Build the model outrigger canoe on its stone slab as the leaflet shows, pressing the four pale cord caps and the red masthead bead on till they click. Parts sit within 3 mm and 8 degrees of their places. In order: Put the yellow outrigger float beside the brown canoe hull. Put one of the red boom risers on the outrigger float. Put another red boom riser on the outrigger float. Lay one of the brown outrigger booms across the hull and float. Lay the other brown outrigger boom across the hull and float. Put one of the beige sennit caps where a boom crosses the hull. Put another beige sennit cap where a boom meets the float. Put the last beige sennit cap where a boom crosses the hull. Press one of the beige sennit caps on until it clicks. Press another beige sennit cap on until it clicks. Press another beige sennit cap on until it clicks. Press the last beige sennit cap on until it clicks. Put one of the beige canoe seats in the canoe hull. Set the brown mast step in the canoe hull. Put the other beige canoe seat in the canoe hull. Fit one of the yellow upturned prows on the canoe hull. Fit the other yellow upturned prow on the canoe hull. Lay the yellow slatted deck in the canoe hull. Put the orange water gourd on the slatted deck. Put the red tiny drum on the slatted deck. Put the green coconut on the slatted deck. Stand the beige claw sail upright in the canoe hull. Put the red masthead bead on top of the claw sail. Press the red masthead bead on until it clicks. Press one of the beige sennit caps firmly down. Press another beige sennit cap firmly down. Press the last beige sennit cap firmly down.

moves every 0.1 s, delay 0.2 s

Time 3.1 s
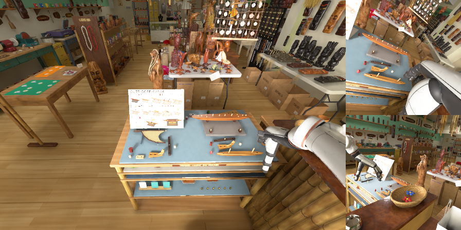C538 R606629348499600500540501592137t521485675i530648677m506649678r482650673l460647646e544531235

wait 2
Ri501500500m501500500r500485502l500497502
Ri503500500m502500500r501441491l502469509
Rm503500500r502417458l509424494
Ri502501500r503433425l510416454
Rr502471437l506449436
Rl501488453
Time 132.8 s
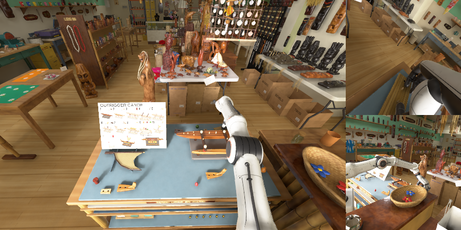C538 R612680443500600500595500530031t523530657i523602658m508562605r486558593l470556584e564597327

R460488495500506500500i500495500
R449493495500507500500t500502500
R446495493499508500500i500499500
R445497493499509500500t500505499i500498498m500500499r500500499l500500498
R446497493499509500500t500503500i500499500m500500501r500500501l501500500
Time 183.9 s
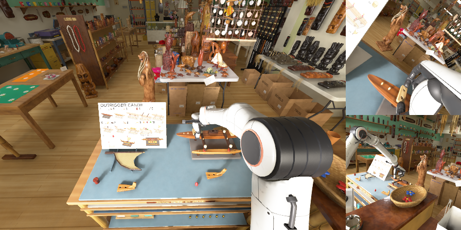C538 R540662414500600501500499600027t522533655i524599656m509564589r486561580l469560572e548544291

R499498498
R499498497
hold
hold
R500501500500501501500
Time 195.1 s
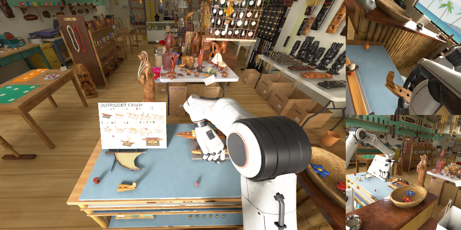C538 R551652361500600499556500417013t524544654i524591656m509564589r486561580l469559572e542546292

R494498513501481500500
R493499512501481500500
R494500512501481499500
R494500512501481499500
R494500512501481500500
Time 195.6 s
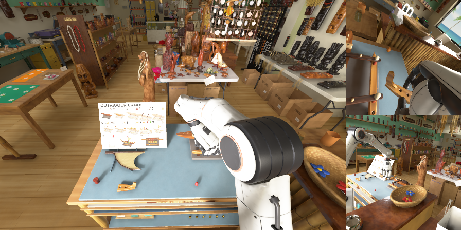C538 R547651368500600499582500443013t524544654i524591656m509564589r486561580l469559572e538545291

R494500512501481500500
R494501513501481500500
R494501513501481500500
R494501512501481500500
R494501512501481500500
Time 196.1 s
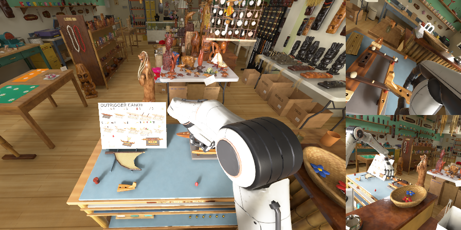C538 R544652376501600499597499476013t524544654i524591656m509564589r486561580l469559572e536544289

R494500512501481500500
R494500512501482500500
R494500512501482501500
R494501512501481501500
R495501512501481500500
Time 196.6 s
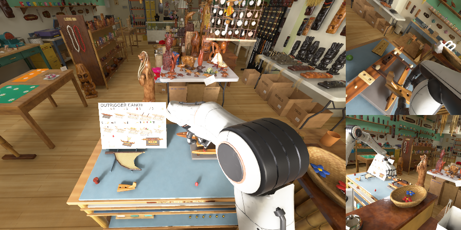C538 R540653384501600499599499512013t524544654i524591656m509564589r486561580l469559572e536543286

R495500512501481500500
R494500512501481500500
R494500512502481501500
R495501512501481501500
R495501512501482501500
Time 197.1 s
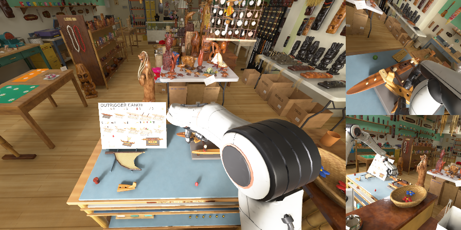C538 R537654391501600499588499547013t524544654i524591656m509564589r486561580l469559572e537542284

R495500513501482501500
R495500512502481500500
R495500512502481500500
R495501512501482501500
R495501513501482501500
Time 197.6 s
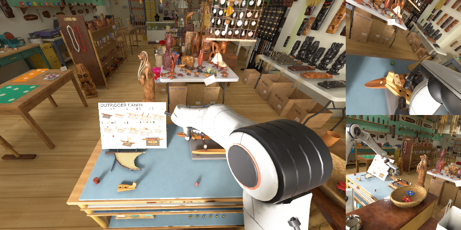C538 R534655399501600500565499576013t524544654i524591656m509564589r486561580l469559572e539541283

R495501513501481501500
R495500512501481501500
R495501512501481501500
R495502512501481501500
R495503512501482501500
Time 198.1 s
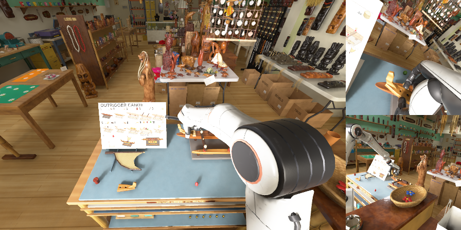C538 R530656406501600500534500594013t524544654i524591656m509564589r486561580l469559572e541541284

R496504511501484501500
R498506509501488501500
R499506506501493502500
R500504502501496502500t501511496i503487494
R501502500
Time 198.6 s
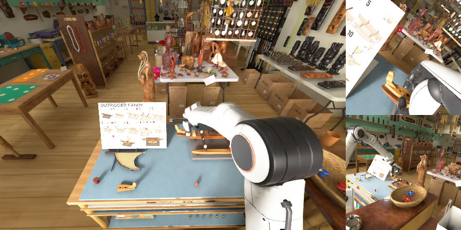C538 R527659412502600500505500600013t524544654i524591656m509564589r486561580l469559572e543544289

R501500499
hold
hold
R501499498500503500500
R501501497500505500500
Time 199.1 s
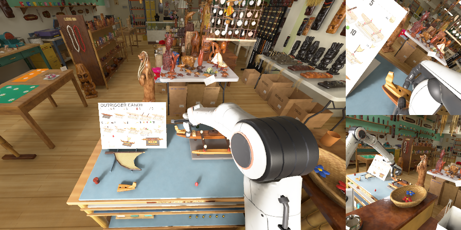C538 R527661414500600501500499600013t525544654i526591656m509564589r486561580l469559572e543545291

R500502497500506500500
R501503497500505500500
R501505498501503500500
R501507499
R500507499500500500500
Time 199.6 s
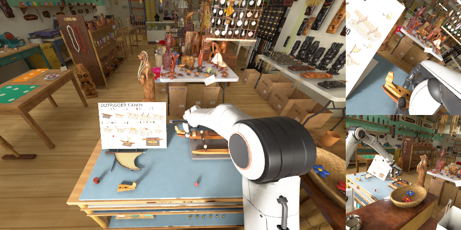C538 R527662413500600501508499600012t525544654i526591656m509564589r486561580l469559572e543545291

R500506498
Rt501510497i501488495
R501500498t501511496i501487494
hold
hold
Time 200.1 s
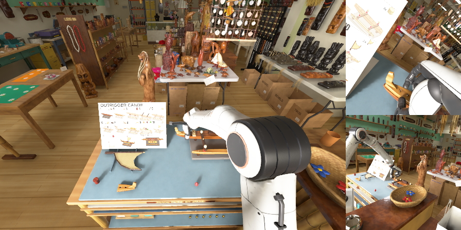C538 R527665413500600502509499600013t524544654i525591656m509564589r486561580l469559572e542546292

Rt500506498i501493497
R501499498t500500501i500499500
Rt500499500i500501500
Rt500498500i500502500
Rt500497500i500502500
Rt500497500i500502500
Rt500496500i500504500
hold
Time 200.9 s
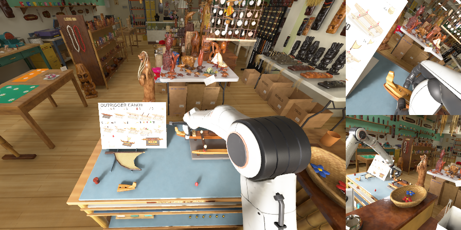C538 R527665413500600501509499600017t524541655i524594656m509564589r486561580l469559572e542546292

R501498499t500497500i500501500m500499504r500499502l500499502
Rm500498509r500500505l500500504
Rm500497511r500499506l500498505
Rm500499510r500495507l501497508
Rm500500506r500496506
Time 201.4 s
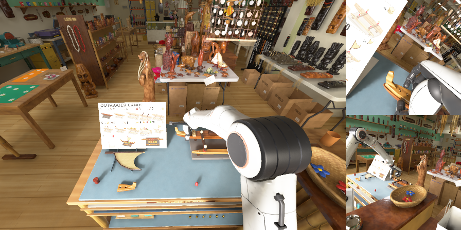C538 R527665413500600501509499600022t524537655i524597656m509562596r486561583l469559575e542546292

Ri499500500m500501504r500499506l501500502
R501494499t499498500i499502500r500500503l501500502
R500486499r500500503
R498476497i500501500
R493467492l500499502
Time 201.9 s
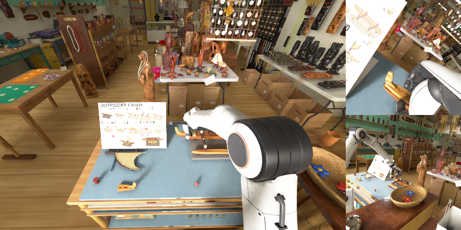C538 R527664413500600501509499600023t524536655i524598656m509562605r486557592l470556583e542545291

R485467485500500499500
R475474477499499498500
R468485470499499498500
R464494466499499498500
R462501464499499498500
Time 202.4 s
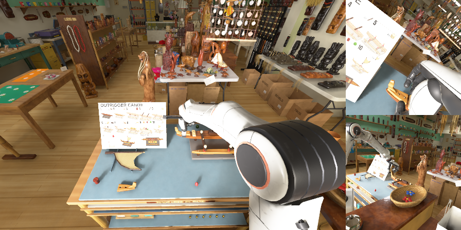C538 R521650408501600502508498600025t523535655i524598656m509562605r486557594l469555585e541540282

R461506463499499497500
R460509463499498497500
R459511463
R459511462498499498500
R460510462498499498500
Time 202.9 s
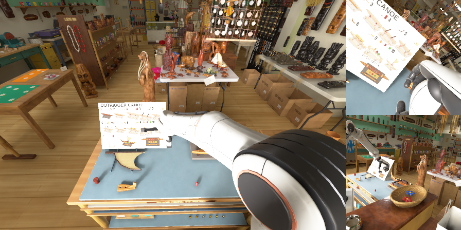C538 R498651388506600502506498600025t523535655i524598656m509562605r486557594l469555585e537536272

R460510462499498498500
R461510463499498498500
R460510463498499498500
R460510463498499498500
R460510463499498498500
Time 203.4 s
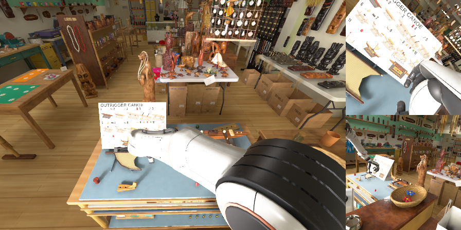C538 R476657368511599501504498600025t523535655i524598656m509562605r486557594l469555585e530536267

R460510463499498498500
R460509463498499498500
R460510463498499498500
R463511466
R467512469499499499500
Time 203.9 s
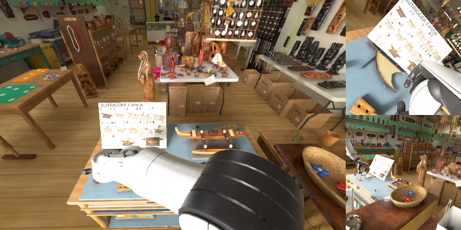C538 R454662348516599501502499600025t523535655i524598656m509562605r486557594l469555585e520539265

R476512477499499499500
R486512487
R495508495
hold
R501500500
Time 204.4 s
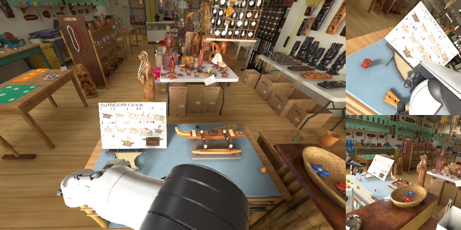C538 R440668337518598501501499600025t523535655i524598656m509562605r486557594l469555585e509544264

hold
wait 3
R501499501
hold
hold
hold
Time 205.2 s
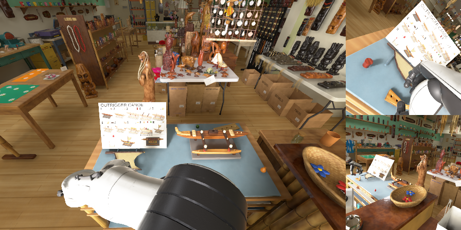C538 R440669336517598500501500600025t523535655i524598656m509562605r486557594l469555585e508544264

R501505499
R501511499
R501518500
R501522500
R501523500
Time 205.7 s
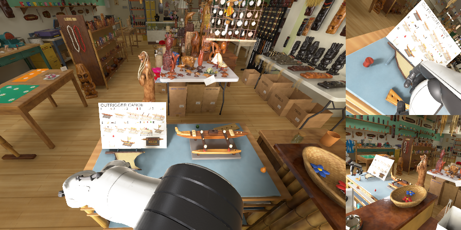C538 R440671336517598500501500600025t523535655i524598656m509562605r486557594l469555585e507545265

R501521500
R501515500
R502509500
R501504500
R501502499
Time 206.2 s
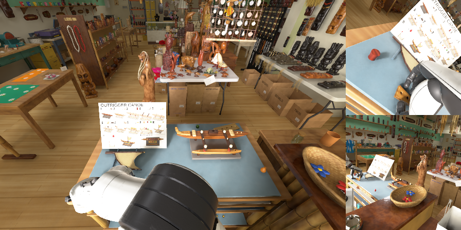C538 R440683336518598500501500600025t523535655i524598656m509562605r486557594l469555585e502549268

hold
hold
Rt501504500i500498501
Rt501506500i500496501
hold
Ri500495500
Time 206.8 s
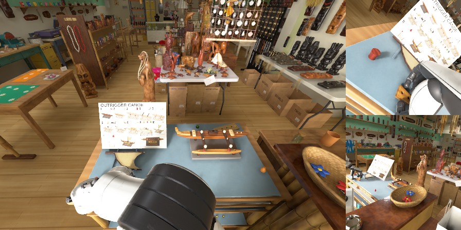C538 R440683337517599501501499600022t524537654i524598656m509562605r486557594l469555585e501549268

Ri501495500
R501502498499499499500t500501500
Rt500502500i500495500
Rt500502500i500495500
Rt500503500
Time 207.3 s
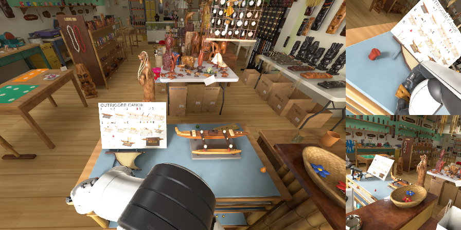C538 R440683337518598501500499600016t524541655i524594656m509562605r486557594l469555585e501549268

Rt500498500i500499500
Rt500503498i501495498m500500498r500501498l501501498
Rt501508496i502490496m500500495r500500496l501501496
R502500498t501512495i502487495r500500496
R502493499t501511496i502489496m500500495r500500496l501501496
R503484500t501512496i502489496m500500496r500500496l501501496
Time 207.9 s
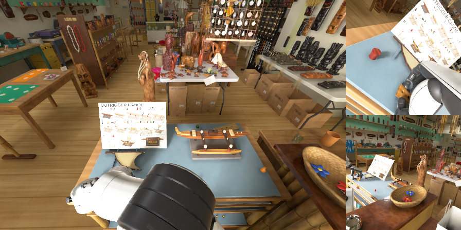C538 R440684337518598500500500600013t524543653i525591655m509562601r486557591l470556582e501549268

R508472503m500500496r500501496
R515465507m500500496r500501496l500501497
R524467511m500500496r500501496l500501497
R533473515m500500496r499501496l500501497
R539480518m500501496r499501497l500501497
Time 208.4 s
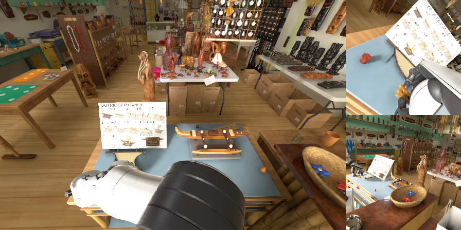C538 R445671339518598500500500600012t524543654i525591655m509562595r486558584l470558576e508544266

R544484520
R547489521m500502498r500502498l500501498
R548492521
R549494522
R548494522
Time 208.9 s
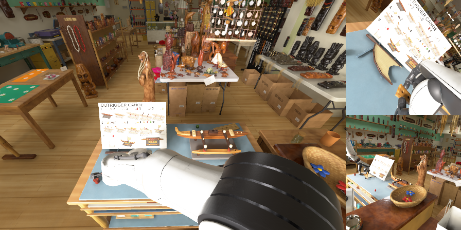C538 R467663349517598500500501600013t524543654i525591655m509564589r486560580l469559572e524537263

R549494522
R549494522
R550494522
R550493522
R549494521
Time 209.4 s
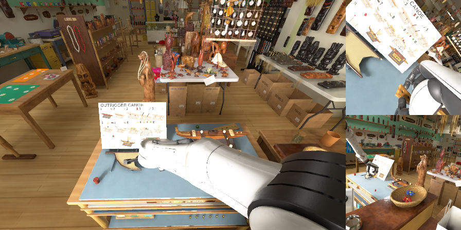C538 R494660361517599499500501600013t524543654i525591655m509564589r486560580l469559572e536533261

R549494522
R549494522
R549493522
R549493522
R549493522
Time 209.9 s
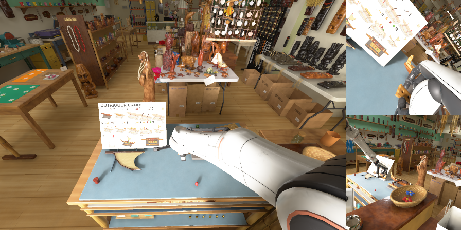C538 R520657372517599499500501600013t524543654i525591655m509564589r486560580l469559572e543533260

R549493521
R549493521
R549493521
R550492522
R549493522
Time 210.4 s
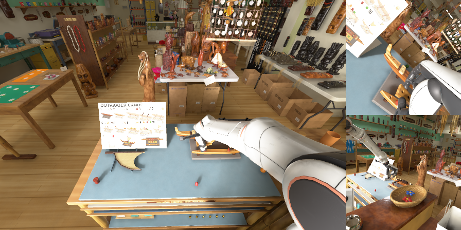C538 R547654384517599499500501600013t524543654i525591655m509564589r486560580l469559572e547533264

R550493522
R550494521
R550493521
R549493521t502511496r499501499
R549493521
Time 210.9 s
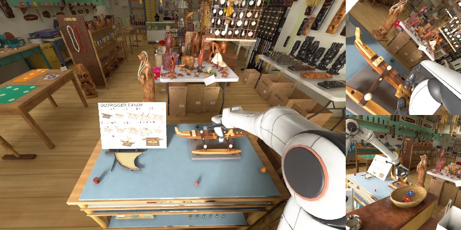C538 R573651396517599499500501600013t524543654i525591655m509564589r486560580l469559572e553536273

R549495521
R549496521
R547501520
R543507518
R534518514
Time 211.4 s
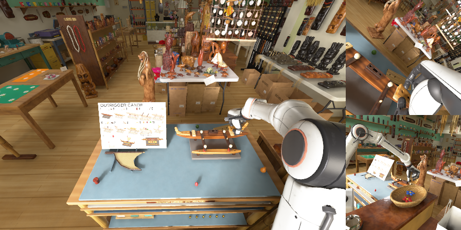C538 R597649407517599499500501600013t525543654i525591655m509564589r485561579l469560572e563542284

R524524510
R512522505
R504515501
R500507499
R499502499
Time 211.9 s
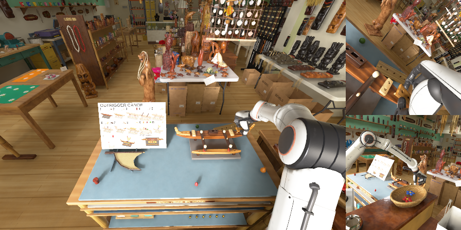C538 R614659414516599499500501600013t525543654i525591655m509564589r485561579l469560572e571551294

hold
hold
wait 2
R499499499
R498499498
hold
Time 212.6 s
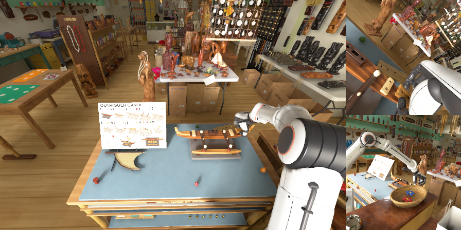C538 R614660414517599500500500600013t525543654i525591655m509564589r485561579l469560572e571551295

hold
hold
R500500499500499499500
hold
R500502498499499498500
R500504498499498498500
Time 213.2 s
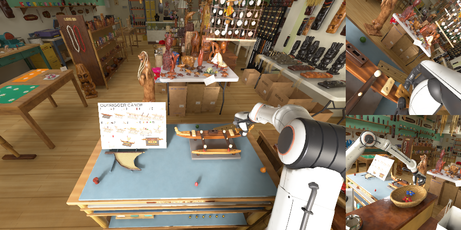C538 R614661414518598500499500600013t525543654i525591655m509564589r485561579l469560572e571551295

R500507499
R500508499500500499500
R500507499
R500506498
hold
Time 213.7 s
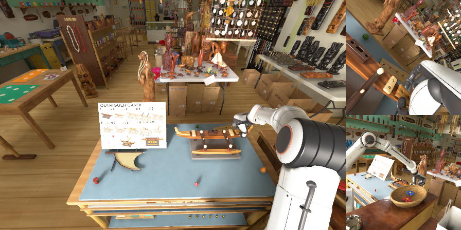C538 R614663414520598499497501600013t525543654i525591655m509564589r485561579l469560572e571552296

hold
R500500498t502509497i501492497
R500499498t500503499i500497499
Rt500499500i500501500
Rt500499500
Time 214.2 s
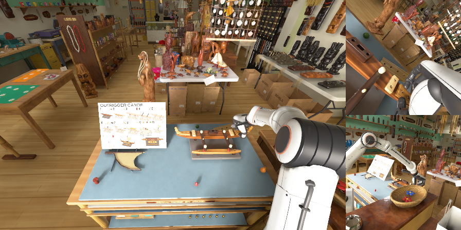C538 R614665414521598499498501600013t525543654i525591655m509564589r485561579l469560572e571552296

Rt500498500i500501500
Rt500498500i500502500
Rt500496500i500503500
Rt500497500i500503500
R500497499
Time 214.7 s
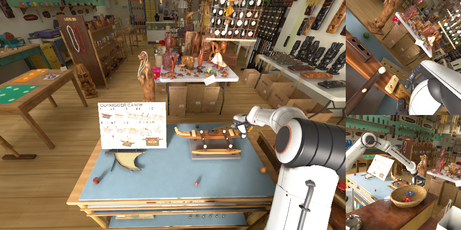C538 R614665413521598499498501600017t524541654i525593655m509564589r485561579l469560572e571552296

R500491500t499493502i498508504m500498506r501499502l499499502
R500484501500501500500t498492505i498507506m500499508r501497509l500497508
R498481504500507501500t498493505m500500508r501498507l500498505
R496484508501513502500i499502502m500500508r500499504l501498507
R494489512502516502500m500499507r499500503l502499505
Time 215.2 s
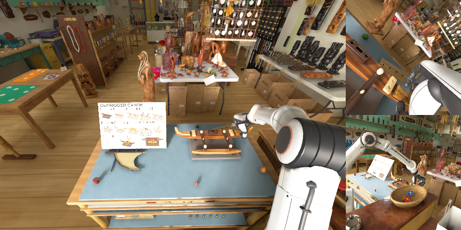C538 R614663414521598499498501600026t524534655i524600658m509563593r486560581l468559573e571551295

R494494513502517502500m500499506l502499505
R495497512502518502500r500500503
R495498512502518502500r500500503l500500502
R494499512502517501500r500500503l500500501
R494500512502517501500r500500503
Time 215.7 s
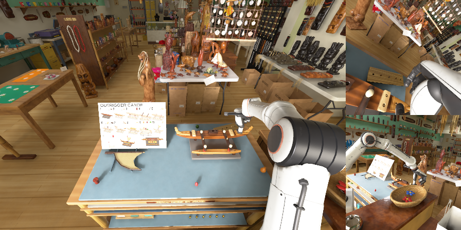C538 R611657420515599496528500596032t522530660i522604661m509562605r486558590l470556583e567552298

R494501513502518501500r500499502
R495501513502518501500
R495502512502518502500
R495502511502517502500
R494503512502517501500
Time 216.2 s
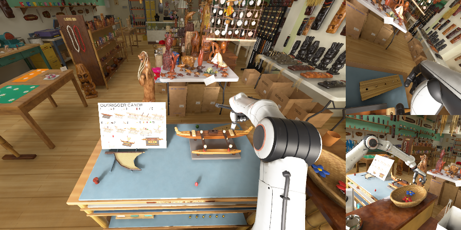C538 R608657427510599495558498581032t522530659i522604661m509562605r486557594l469556584e564558305

R494504512502517501500
R495506512502518502500
R495507511502518502500
R495510511502517502500
R495514512502516501500
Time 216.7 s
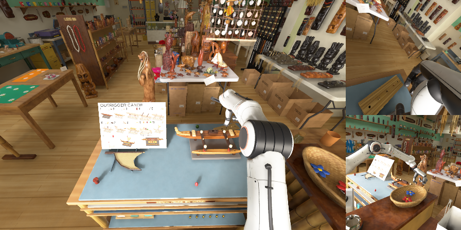C538 R605659434504600497582499557032t522530659i522604661m509562605r486557594l469556584e561567314

R496521510501515501500
R496525507501512501500
R498521504501507501500
R499513501
R500506499
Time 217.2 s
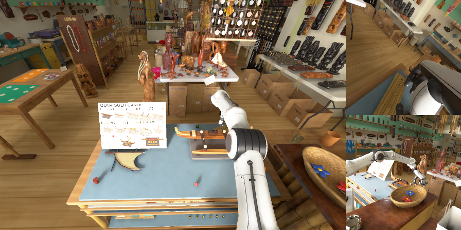C538 R603668439500600499595500533032t522530659i522604661m509562605r486557594l469556584e559585324

R500502498500500500500
R501499499
R501498499
R501500498
R501507498
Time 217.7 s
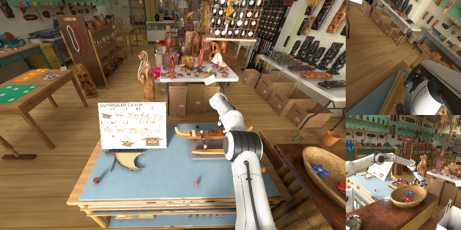C538 R602673440500600500596500528032t522530659i522604661m509562605r486557594l469556584e559588325

R501514499
R500516499
R500513499
R500507499
hold
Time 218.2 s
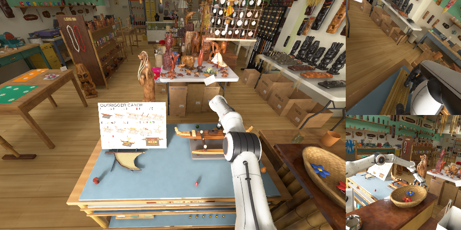C538 R602678440500600499596500529032t522530659i522604661m509562605r486557594l469556584e559590326

hold
Rt501503495i501497495
Rt501505495i501495495
R501499498i501495497
Rt501502499i501495500
Rt501501500i501495500
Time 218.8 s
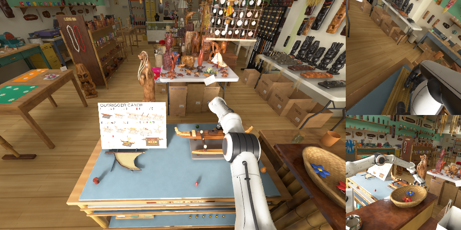C538 R602681441500600500596500529026t523534655i523600656m509562605r486557594l469556584e559591326

Rt501501500i501495500
Rt500502500i499500500
Rt500504499i500498499m500500499r500500499
R500499499t501507498i501495498m500500496r500500496l501501496
Rt500509497i501492497m500499495
Rm500500495r500500496l501501496
Rm500500495r500500496l501501497
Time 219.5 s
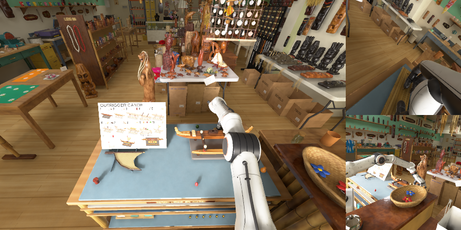C538 R602681440500600500596500529023t524535655i524596656m509562604r486557592l470556583e559591326

Rm500500496r500501496l501501497
Rm500500496r500501496l500501497
Rm500500496r500501496l500501497
Rm500500496r500501496l500501497
Rm500500496r500501496l500501497
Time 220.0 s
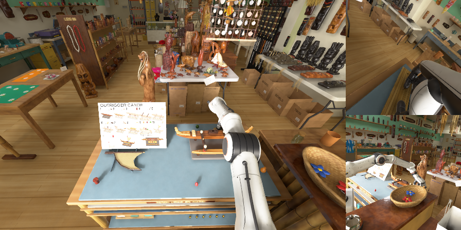C538 R602681440500600500596500528023t524535655i524596656m509562596r486557586l470558578e559591326

hold
R501499498m500502498r499502498l500501498
hold
hold
R501499499
